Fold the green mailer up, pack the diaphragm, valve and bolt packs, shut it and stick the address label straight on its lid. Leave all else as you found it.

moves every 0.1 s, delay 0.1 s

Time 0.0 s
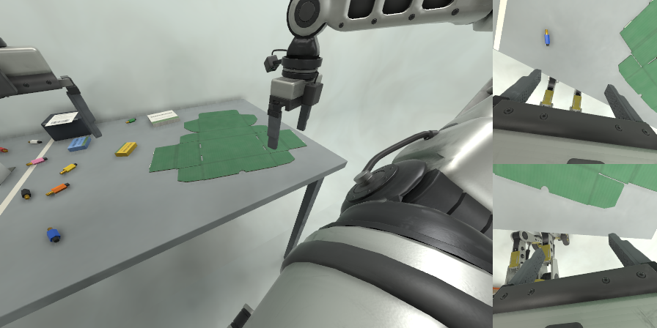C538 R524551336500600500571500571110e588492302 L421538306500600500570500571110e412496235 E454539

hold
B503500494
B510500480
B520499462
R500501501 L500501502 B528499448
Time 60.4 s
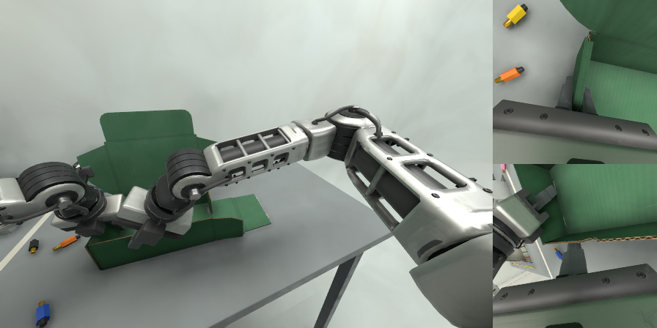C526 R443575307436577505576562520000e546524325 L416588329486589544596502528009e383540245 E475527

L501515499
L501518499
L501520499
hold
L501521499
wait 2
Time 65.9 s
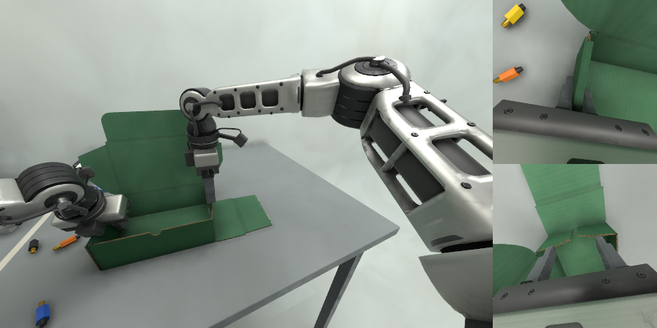C526 R476567339499600501526501403069e545506319 L416588329487589544596501527009e383540245 E475527

R500518500
R500516500
R500510500
R500507501
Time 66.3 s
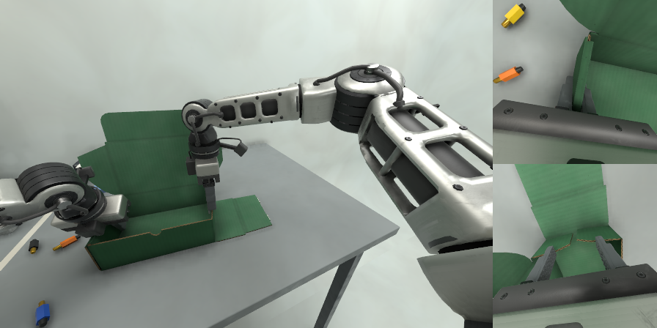C526 R476573339499600501526502403068e545508320 L416588329487589544596501527009e383540245 E475527

hold
R500506502499500500479
hold
hold
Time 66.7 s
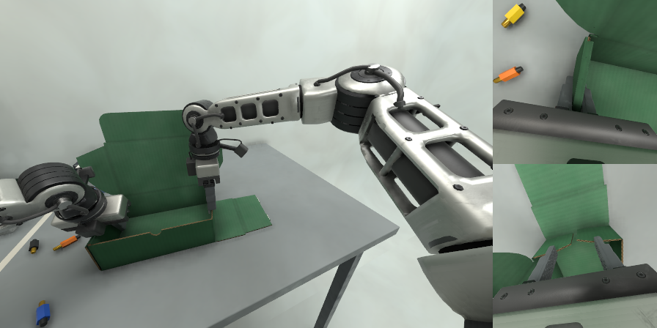C526 R476573339499600501526501403048e546509320 L416588329487589544596501527009e383540245 E475527

hold
L499506500
L499510500
L499513500
L499517501
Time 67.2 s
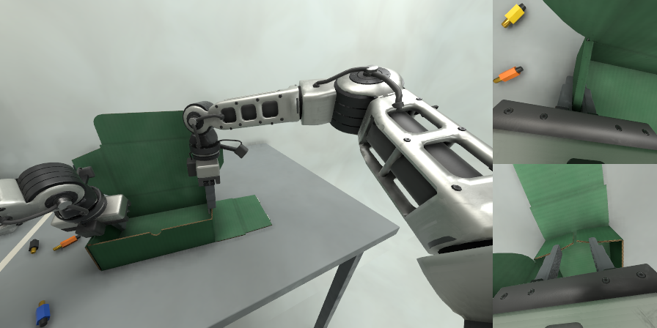C526 R476573339499600501526501403048e545509321 L416588329487589544596501527009e383541245 E475527

L499519500
hold
L499519500
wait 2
L499522500
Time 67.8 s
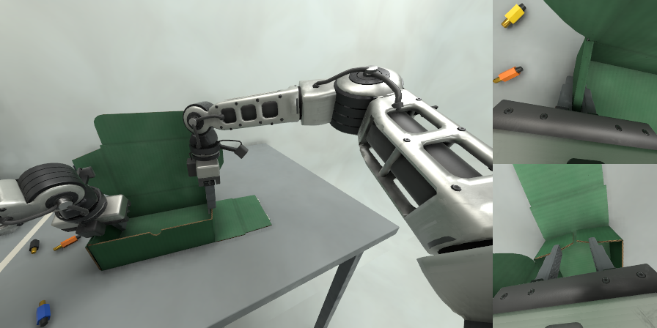C526 R476573339499600501526501403047e545509321 L416588329487589544596501527009e383541245 E475527

L499524500
L499527500
L499529500
L499529500
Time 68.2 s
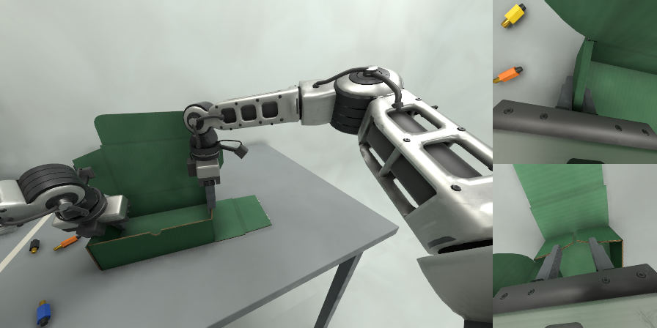C526 R476573339499600501526501403047e545509321 L416588330486588545596501527009e383541246 E475527

L499529500
hold
hold
L499502502500500500500
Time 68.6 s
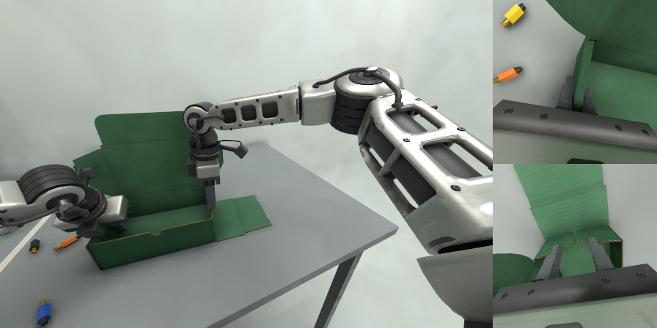C526 R476573339499600501526501403047e545509321 L416588330487588545596501527009e383541246 E475527

hold
hold
hold
hold
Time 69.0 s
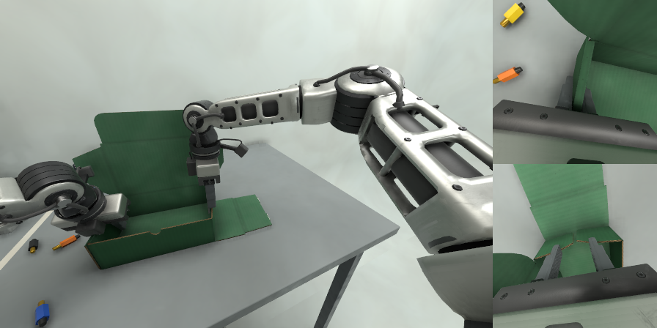C526 R476573339499600501526501403047e545509320 L416588329487589544596500527009e383541245 E475527

L500501500500500500500
hold
hold
hold
L500500500500500500500
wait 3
L500500501500500500507
hold
hold
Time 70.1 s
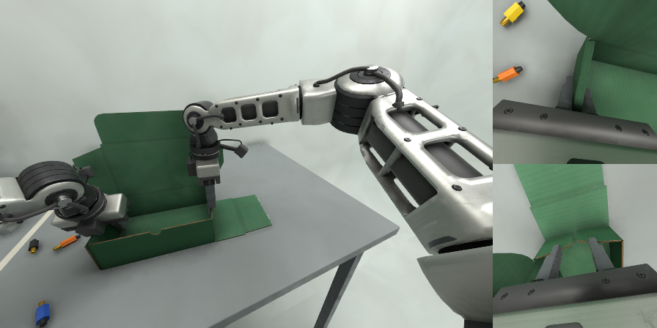C526 R476573339499600501526501403047e546509320 L416588329488590543596500527009e383540245 E475527

hold
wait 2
L499519501502501502500
L499534500503501504500
L499541498
